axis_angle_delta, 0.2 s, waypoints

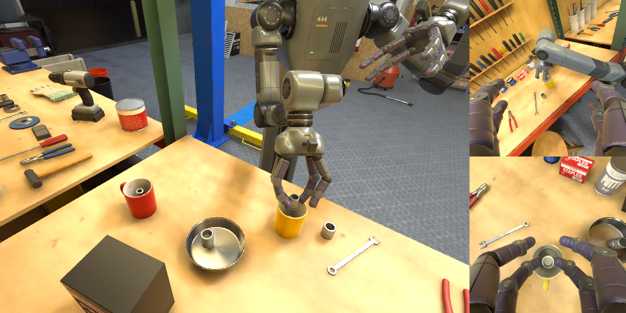R 684 -288 142, 49 -4 -87, -9 -100 0, 42, tips 22 -31 175, 22 31 176, -22 20 179, -22 -19 179. L 485 12 397, 35 -79 -51, -91 -15 -39, 151, tips 22 88 176, 22 -88 176, -22 -88 176, -22 88 176. Camera 1063 -523 578, -78 15 -60, 16 99 4

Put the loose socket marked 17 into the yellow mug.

right position: -0.1 0.1 -1.7; thumb: 0.0 0.0 0.0; index: 0.0 0.0 0.0; middle: 0.0 -1.1 -0.3; ring: 0.0 1.0 -0.3
left position: 0.0 0.0 0.0
